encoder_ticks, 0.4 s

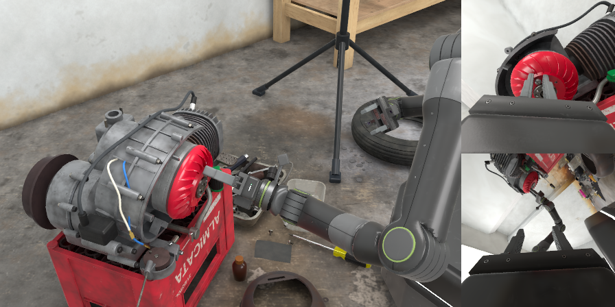R joints 26 3 37 102 -105 -165, 456 -37 315, -21 95 23, -67 3 -74, 58. L joints -25 43 102 -87 -41 84, 418 573 443, 85 48 19, 47 -54 -70, 18. Torso joints 229. Camera -332 1043 1117, 67 -47 -58, -60 -80 -4
2339,2084,2471,3210,852,167,58,1768,2539,3208,1063,1580,3003,18,229

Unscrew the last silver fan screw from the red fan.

2339,2084,2471,3210,852,167,58,1759,2551,3210,1073,1572,3582,8,229
